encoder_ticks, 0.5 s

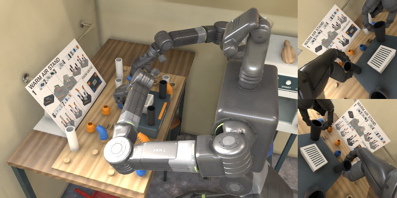R joints 72 73 -69 116 72 -58 21, 466 -292 161, 0 -1 -100, 91 41 0, 29, tips 15 24 124, 24 69 125, 7 68 125, -11 43 56, -22 42 51. L joints 75 8 -74 100 41 -88 61, 465 -98 162, 1 -1 -100, -93 38 -1, 29, tips 15 -25 124, 24 -70 125, 7 -69 125, -11 -43 56, -22 -42 51. Torso joints 277. Base. Camera 90 770 1009, 23 -72 -65, -95 -31 0
2872,2877,1259,3364,2869,1385,2284,29,15,24,124,24,69,125,7,68,125,-11,43,56,-22,42,51,2904,2139,1204,3188,2509,1047,2747,29,15,-25,124,24,-70,125,7,-69,125,-11,-43,56,-22,-42,51,277,0,0,2048

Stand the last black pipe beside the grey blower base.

2866,2875,1256,3360,2864,1392,2284,14,19,61,109,21,48,119,6,50,118,-11,43,55,-22,42,50,2900,2140,1201,3187,2504,1051,2747,14,19,-59,111,22,-50,119,6,-53,119,-11,-43,56,-22,-42,51,276,0,0,2048
